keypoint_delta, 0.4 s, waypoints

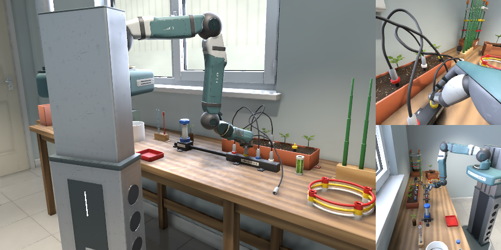R 249 376 1210, 28 76 59, 93 -6 -36, 0, tips 18 35 124, 17 53 125, 6 45 63. Base. Camera 459, -1 22 98, 100 2 0

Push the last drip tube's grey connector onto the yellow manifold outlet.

R499510499499501500499501500t500525490i505475488m500500500 B500500500
